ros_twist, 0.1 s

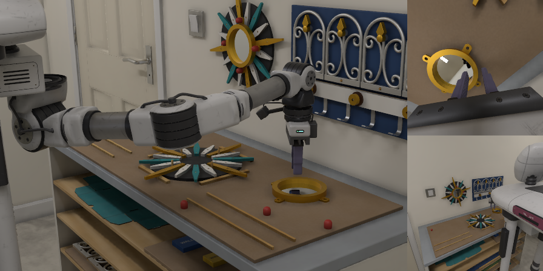R 804 -194 54, 0 1 -100, 46 89 0, 31. Base. Camera 9 -1400 569, 40 87 -29, 91 -42 -3

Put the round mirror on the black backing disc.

twist: {linear: {x: -0.001, y: 0.001, z: -0.073}, angular: {x: -0.05, y: 0.00, z: 0.05}}
gripper: {position: 0.031}
cmd_vel: {linear: {x: 0.000, y: 0.000}, angular: {z: 0.00}}
